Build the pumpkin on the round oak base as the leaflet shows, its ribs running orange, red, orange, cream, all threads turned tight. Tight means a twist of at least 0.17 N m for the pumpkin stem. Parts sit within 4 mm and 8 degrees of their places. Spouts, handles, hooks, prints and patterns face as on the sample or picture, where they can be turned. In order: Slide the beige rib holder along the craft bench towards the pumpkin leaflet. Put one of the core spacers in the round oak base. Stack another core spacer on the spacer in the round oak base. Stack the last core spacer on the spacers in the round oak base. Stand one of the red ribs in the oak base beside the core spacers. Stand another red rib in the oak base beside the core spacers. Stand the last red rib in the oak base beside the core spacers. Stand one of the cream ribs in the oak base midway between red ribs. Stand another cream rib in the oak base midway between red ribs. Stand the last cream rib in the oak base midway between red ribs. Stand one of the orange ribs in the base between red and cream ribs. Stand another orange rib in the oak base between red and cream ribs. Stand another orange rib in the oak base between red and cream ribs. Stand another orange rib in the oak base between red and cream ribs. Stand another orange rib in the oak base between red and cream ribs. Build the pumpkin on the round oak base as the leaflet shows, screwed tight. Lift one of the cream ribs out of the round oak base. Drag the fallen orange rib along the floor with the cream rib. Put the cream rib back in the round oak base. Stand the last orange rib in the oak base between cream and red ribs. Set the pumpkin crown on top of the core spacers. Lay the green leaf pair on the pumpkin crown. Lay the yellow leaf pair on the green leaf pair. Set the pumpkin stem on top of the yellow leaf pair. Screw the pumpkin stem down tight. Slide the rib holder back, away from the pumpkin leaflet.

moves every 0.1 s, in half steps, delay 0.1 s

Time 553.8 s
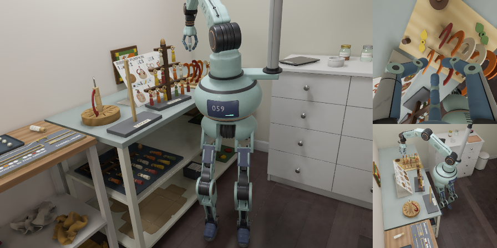C524 R506574733494599514583512446030t500477646i520512647m480512647e523490642

R533556547502502502500
R517550525
R506540511
R498522502
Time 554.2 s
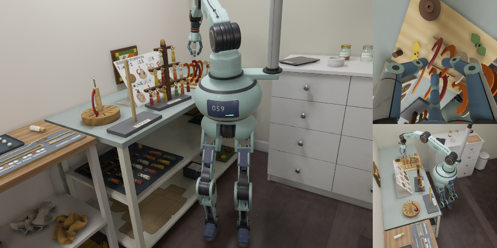C524 R511585740493599514582513445030t500477646i520512647m480512647e526500649

hold
R500500500
hold
hold
R500510502502500500500
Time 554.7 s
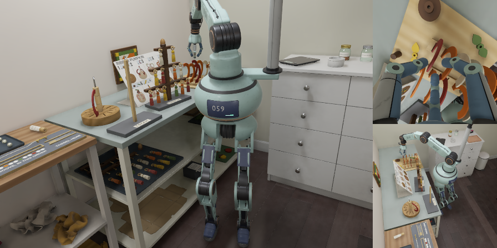C524 R511586740494599515582514445030t500477646i520512647m480512647e526500649

R501522504
R501532504
R499536504
R498532502
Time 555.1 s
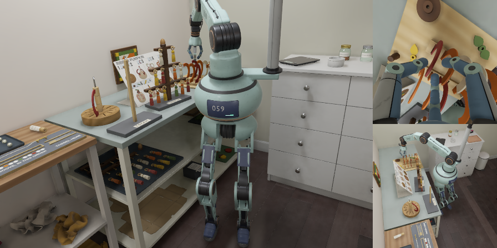C524 R511591741494599515582514445030t500477646i520512647m480512647e526502650

R498524502
R500516500
hold
hold
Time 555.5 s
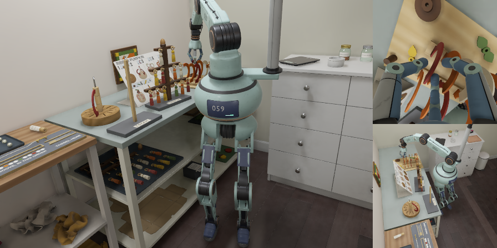C524 R511596741494599515582514445030t500477646i520512647m480512647e525505651

Rt500503500i497498500m503498500
Rt500505500i496497500m504497500
Ri496497500m504497500
Rt500505500i496497500m505497500
Rt500505500i496498500m505498500
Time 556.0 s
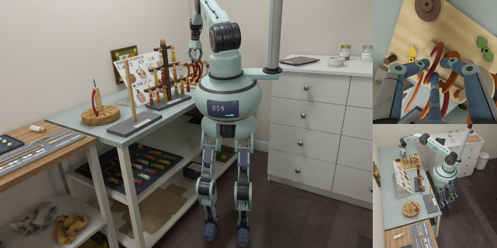C524 R511596741494599515582514445021t500482646i516509647m484509647e525505651

Rt500505500i495498500m505498500
Rt500505500i495498500m505497500
Rt500505500i495497500m505497500
Rt500503500i495497500m505497500
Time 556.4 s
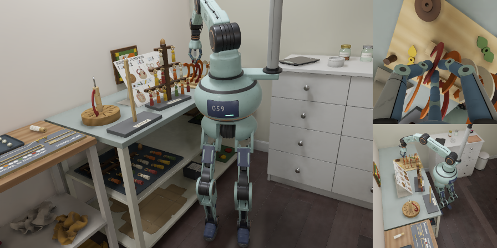C524 R511596741494599515582514445010t500487647i511507647m489507647e525505651

Rt500499499i495497499m501499499
Rt500499499i494496499
Rt500505498i496497497m505496497
Rt500513495i489493493m513492493
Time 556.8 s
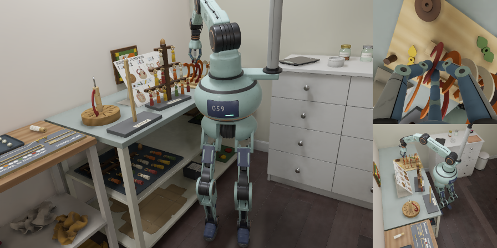C524 R511596741494599515582514445006t500486647i507505647m491506647e525505651

Rt500518491i483489487m520488487
Rt500519490i480487484m521487485
R500494500
R500486500
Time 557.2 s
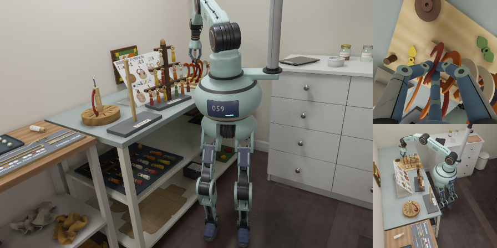C524 R511596741494599515582514445001t500489646i506505646m494505646e525505651

R500478500
R502474500
R502474498
R502478500
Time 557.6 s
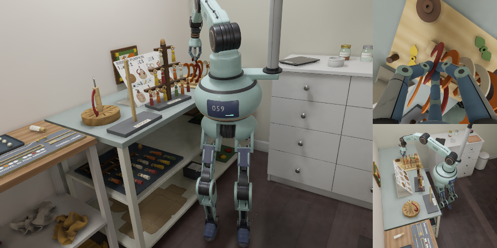C524 R511591741494599515582514445001t500489646i506505646m494505646e526502650

R500486500
hold
hold
R498484498500498500500
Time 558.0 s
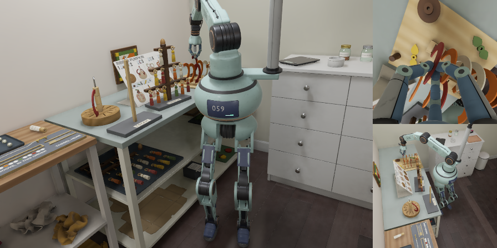C524 R511588741494599516582514445001t500489646i506505646m494505646e526501649

R493462497
R480438492502496502500
R464422484504492501500
R450420471504488499500
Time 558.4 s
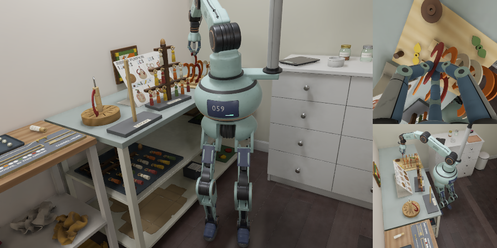C524 R509581740493598516583515447001t500489646i506505646m494505646e525497647

R441420458504484499500
R437428447504482497500
R433436437502478498500
R435448429499476496500
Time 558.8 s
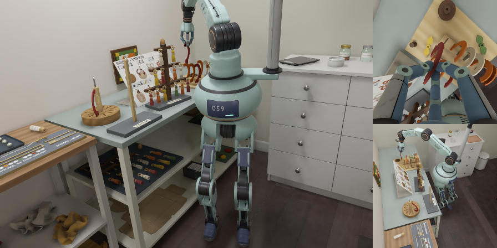C524 R497564732492598519589516457001t500489646i506505646m494505646e520484637

R436456423499476496500
R436462419499476494500
R435468415499474494500
R438474412497474494500
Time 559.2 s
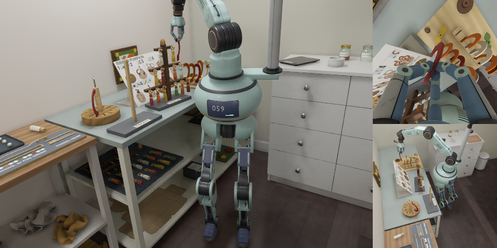C524 R482554715492598518596512474001t500489646i506505646m494505646e514473624

R438476410497472494500
R438480410497472494500
R438482408495472493500
R438482410495472493500
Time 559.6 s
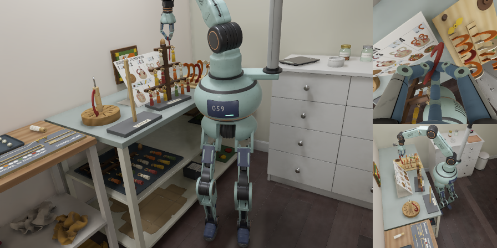C524 R467548693493599515600507496001t500489646i506505646m494505646e508464608

R438484410495472495500
R438486410495472495500
R438486410495472495500
R434486411495472497500
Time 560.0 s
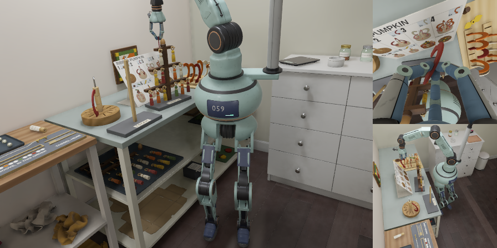C524 R455545676495599511599503515001t500489646i506505646m494505646e506461600

R434486411495472497500
R432486413495472497500
R431488416496472499500
R427492416496472499500
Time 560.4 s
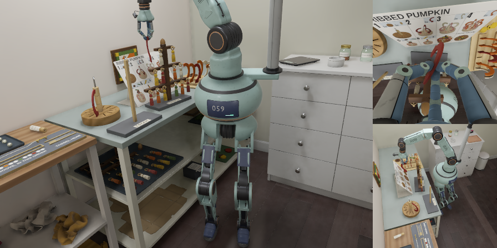C524 R441542657497600508594500535001t500489646i506505646m494505646e501460591

R425494417496472499500
R423500419496472501500
R422506421496472501500
R421516426496474501500
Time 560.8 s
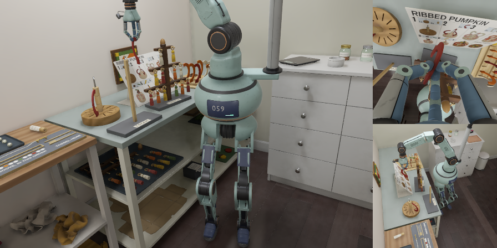C524 R425541638496600505584501554001t500489646i506505646m494505646e495461585

R419522430496476503500
R420530432498478502500
R420536434498478502500
R420542434499478504500
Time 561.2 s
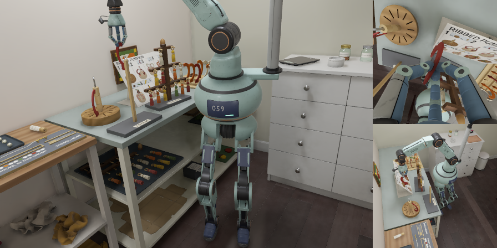C524 R407546623495600502572502569001t500489646i506505646m494505646e485467582

R423546437499480504500
R423552439499482504500
R424554441499482504500
R424558443498482502500
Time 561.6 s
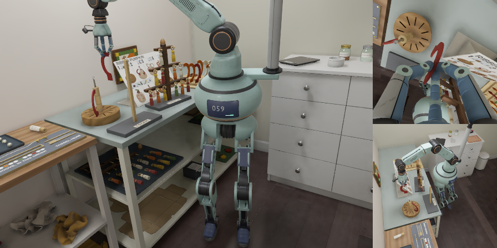C524 R390555609493600501561503579001t500489646i506505646m494505646e474476579

R429562446500484502500
R433566450501486504500
R440564454501486504500
R455558466499490504500
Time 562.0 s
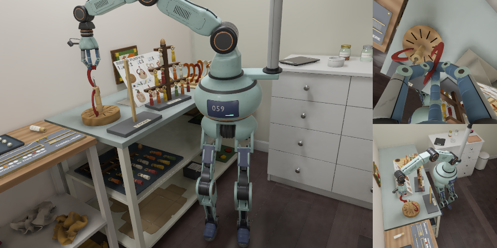C524 R373570595492600500549504587001t500489646i506505646m494505646e459495575

R469554477498494502500
R484546489500496502500
R495538497
R500520500
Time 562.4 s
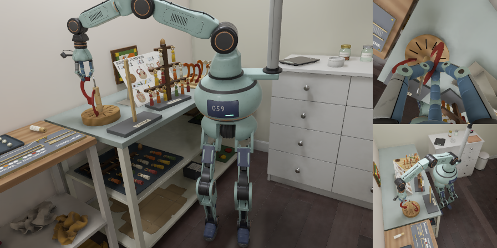C524 R367582591491600500545504589001t500489646i506505646m494505646e456503575

hold
hold
R500500500
R500504500
R498506500
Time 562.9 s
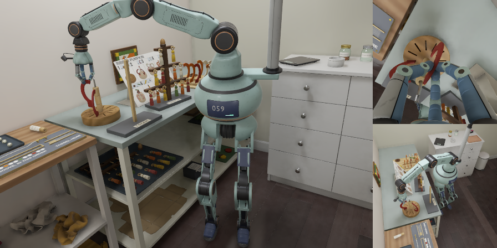C524 R367583591491600500545505589001t500489646i506505646m494505646e456503575

R498506500
R498506500
R498508500
R496508501
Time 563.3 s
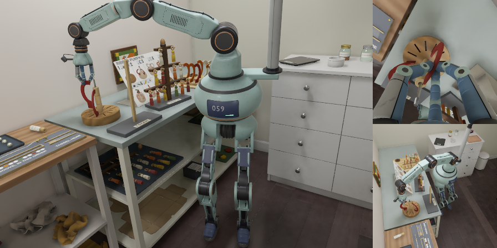C524 R366584591491600500545505589001t500489646i506505646m494505646e455504575

R498510500
R500510500
R500510500
R500510500
